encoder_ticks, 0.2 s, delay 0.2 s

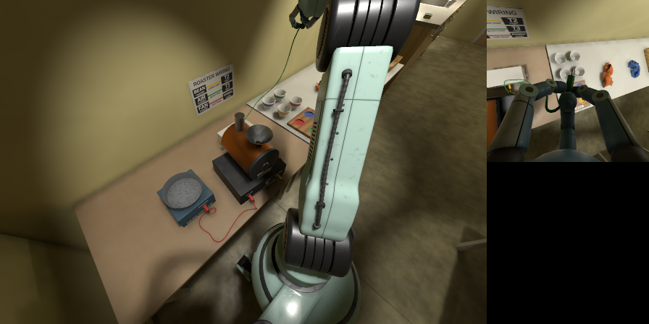R joints 56 26 55 20 59 69, 453 -535 551, 50 -37 -78, -60 -80 -1, 12, tips 0 -10 141, -1 11 144, 18 -10 95. Torso joints 281. Base. Camera 25 160 772, 42 -40 -82, -68 -73 0
2685,2344,2672,2277,2714,2828,12,0,-10,141,-1,11,144,18,-10,95,281,0,0,2048

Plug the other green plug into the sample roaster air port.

2697,2361,2642,2276,2718,2828,0,0,1,134,-3,-5,138,18,-11,95,281,0,0,2048
